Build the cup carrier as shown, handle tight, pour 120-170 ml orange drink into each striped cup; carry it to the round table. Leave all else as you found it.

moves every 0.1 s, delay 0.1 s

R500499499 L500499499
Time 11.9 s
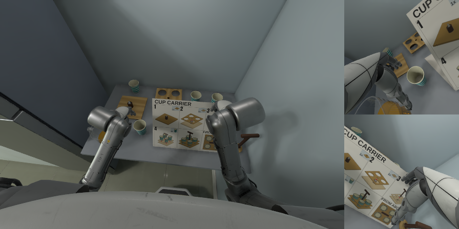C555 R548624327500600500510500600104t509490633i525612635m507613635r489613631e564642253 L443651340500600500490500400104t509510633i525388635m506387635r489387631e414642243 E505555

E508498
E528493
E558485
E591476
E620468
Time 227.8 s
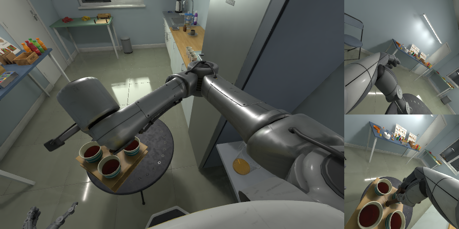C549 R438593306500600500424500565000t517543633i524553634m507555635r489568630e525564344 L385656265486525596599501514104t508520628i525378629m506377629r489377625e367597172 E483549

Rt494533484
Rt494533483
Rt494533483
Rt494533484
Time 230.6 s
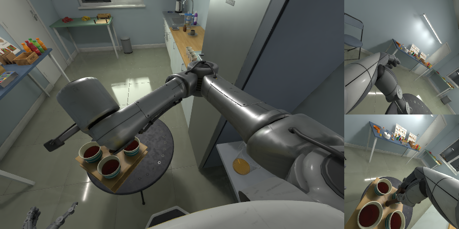C549 R438593306500600500424500565000t517543633i524553634m507555635r489568630e526564344 L385656265486525596599501514104t508520628i525378629m506377629r489377625e367597172 E483549

Rt494533483
Rt494533483
Rt494533483
Rt494533483
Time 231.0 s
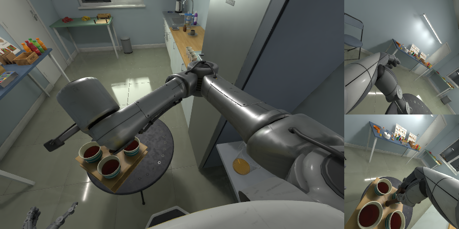C549 R438593306500600500424500565000t517543633i524553634m507555635r489568630e526564344 L385656265486525596599501514104t508520628i525378629m506377629r489377625e367597172 E483549

R501499502t494533483
R499508511t494533483
R497517520500501500500t494533483
R496524528500502500500t494533483
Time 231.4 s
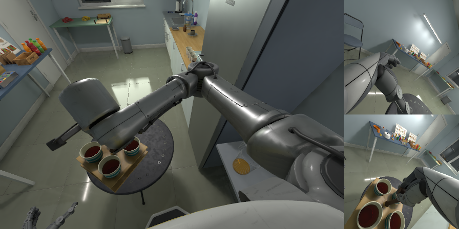C549 R437597310500600500424500565000t518543633i524553634m507555635r489568630e528567344 L385656265486525596599500514104t508520628i525378629m506377629r489377625e367597173 E483549

R495528531t494533483
R495529532501502501500t494533483r501494498
R495530532t494533483
R495530532501502501500t494533483e510514498
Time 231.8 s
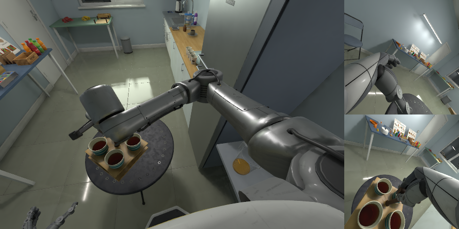C549 R435608321501600500426500567000t518543633i524553634m507555635r489568630e533573344 L385656265486525596599501514104t508520628i525378629m506377629r489377625e367597172 E483549

R494529532t494533483e508512498
R494529532500502501500t494533483e505512497
R494529532t494533483e503513496
R494529532501501501500t494533483e501512496
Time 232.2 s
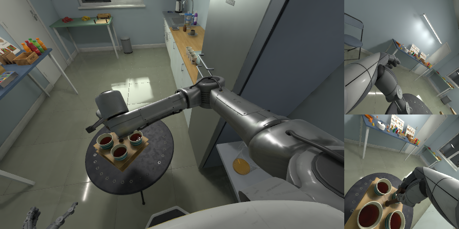C549 R432623336501600500427501569000t518543633i524553634m507555635r489569630e536579343 L385656265486525596599501514104t508520628i525378629m506377629r489377625e367597172 E483549

R494529532501502501500t494533483e498512495
R494529531t494533483e496512494
R494529529501501501500t494533483e494511494
R495530526501501501500t494533483e493513493
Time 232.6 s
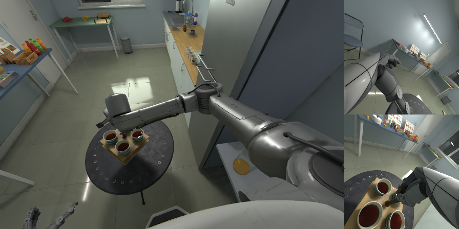C549 R428640352501600499429501570000t518543633i524553634m507555635r489569630e536586340 L385656265486525596599501514104t508520628i525378629m506377629r489377625e367597172 E483549

R496529522501501501500t494533483e491513492
R497529518t494533483e491514491
R497529515t494533483e490513491
R497528513t494533483e489513491
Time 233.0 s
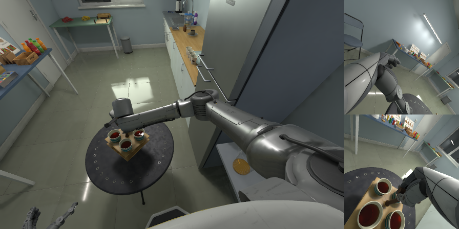C549 R427653361501600500430501571000t518543633i524553634m507555635r489569630e533590337 L385657265486525596599501514104t508520628i525378629m506377629r489377625e368597172 E483549

R498526510t494532484e490513490
R499524506t494533484e490512490
R500521502t494533484e491511491
R500518499t494533483m500499499e492510491
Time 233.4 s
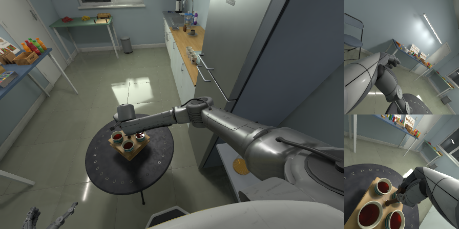C549 R425667366501600500430501571000t517543633i524553634m507555635r489569630e529596333 L385656265486525596599501514104t508520628i525378629m506377629r489377625e368597172 E483549

R500512498t494533483e493508493
R501503498t494533483e496503497
Rt494533484e498500500
Rt494533484
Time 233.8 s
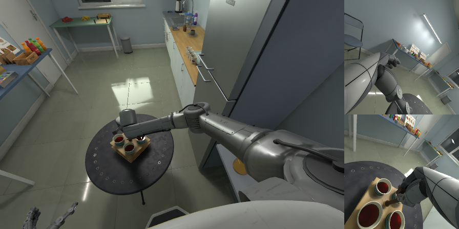C549 R425674366501600500430500571000t517543633i524553634m507555635r489569630e528600330 L385656265486525596599500514104t508520628i525378629m506377629r489377625e368597172 E483549

Rt494533484
Rt494533483
Rt494533483m500500499
R501496499t494533484
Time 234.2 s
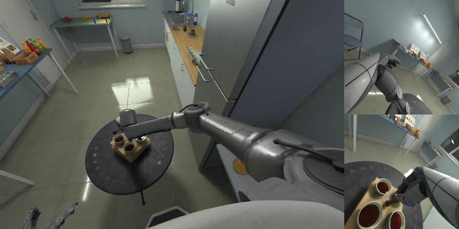C549 R425674366500600500430500571000t517543633i524553634m507555635r489569630e528600330 L385656265486525596599501514104t508520628i525378629m506377629r489377625e367597172 E483549

Rt494532484
R501496499t494532483m500500501
Rt494533483
Rt494533483
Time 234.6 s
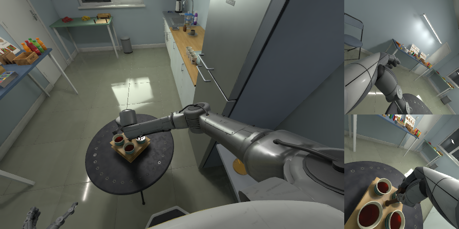C549 R425674366500600500430500571000t517543633i524553634m507555635r489569630e528600330 L385656265486525596599501514104t508520628i525378629m506377629r489377625e368597172 E483549

Rt494532484
Rt494532484
Rt494532484
Rt494533483m500500499
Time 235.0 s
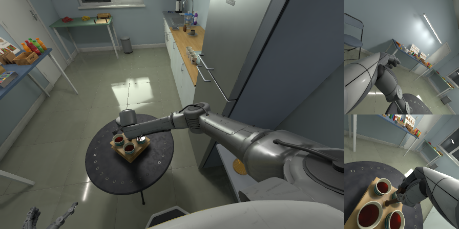C549 R425674366500600500430500571000t517543633i524553634m507555635r489569630e527600330 L385656265486525596599501514104t508520628i525378629m506377629r489377625e367597172 E483549

R501496499t494533483
R501498499t494532484
R502499499t494532484
R502499498t494532483
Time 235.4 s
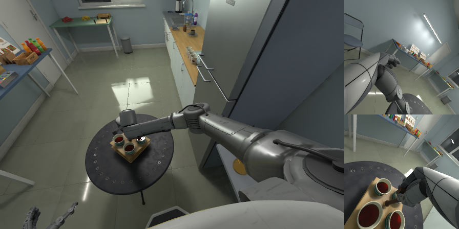C549 R425675366500600500430500571000t518544633i524553634m507555635r489569630e527600329 L385656265486525596599501514104t508520628i525378629m506377629r489377625e367597172 E483549

R501498498t494532483
R501499499t494532483
R501499499t494532484m500500501
R502499499t494532484
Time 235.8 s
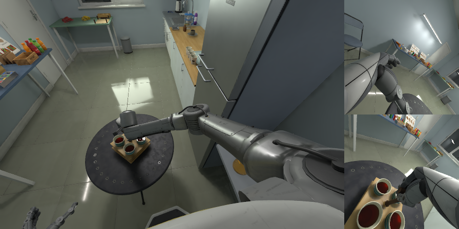C549 R425677366500600500430500571000t518544632i524553634m507555635r489569630e527601329 L385656265486525596599501514104t508520628i525378629m506377629r489377625e367597172 E483549

R502498499t494532484
R502499499t494532484
R501499499t494532484r500493497
R501499499t494532484
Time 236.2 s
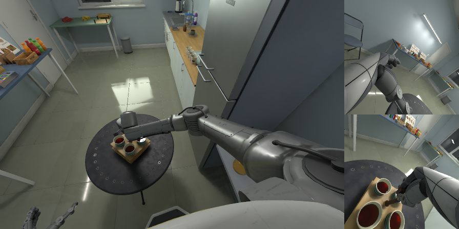C549 R425678366500600500430500571000t518543633i524553634m507555635r489569630e527602328 L385656265486525596599501514104t508520628i525378629m506377629r489377625e368597172 E483549

R502499499t494532484
R502500499t494532484r500494498
R502501499t494532484
R502501499t494532484
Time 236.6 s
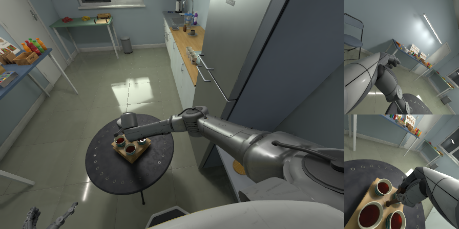C549 R425679366500600500430500571000t518543633i524553634m507555635r489568630e526603328 L385656265486525596599501514104t508520628i525378629m506377629r489377625e368597172 E483549

R501494499t494532484
Rt494532484
Rt494532484
Rt494532484m500500499
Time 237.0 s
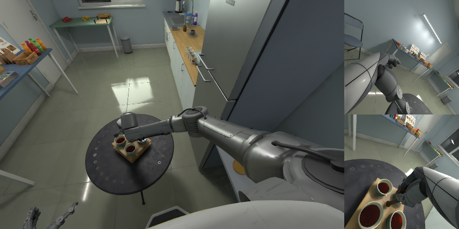C549 R425679366500600501430500571000t518543633i524553634m507555635r489568630e526603327 L385656265486525596599501514104t508520628i525378629m506377629r489377625e367597172 E483549

Rt494532484
R502496499t494532484
Rt494532484
R500496497t494532484
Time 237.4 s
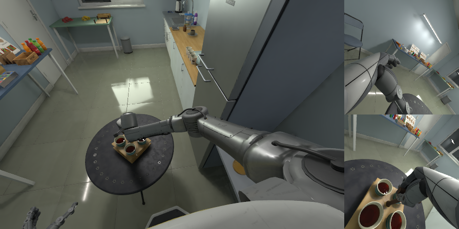C549 R425679366500600500430500571000t518543633i524553634m507555635r489568630e526603327 L385656265486525596599501514104t508520628i525378629m506377629r489377625e367597172 E483549

R499497495t494532484
R497498493t494532484
R496499492t494532484
R496499491t494532484m500500501
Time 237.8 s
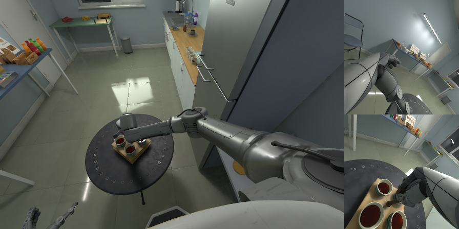C549 R424680364500600501430500571000t518543633i524553634m507555635r489568630e524604326 L385656265486525596599501514104t508520628i525378629m506377629r489377625e367597172 E483549

R497499492t494532484
R498499493t494532484
R498500494t494532484
Rt494532484m499500499r500495498
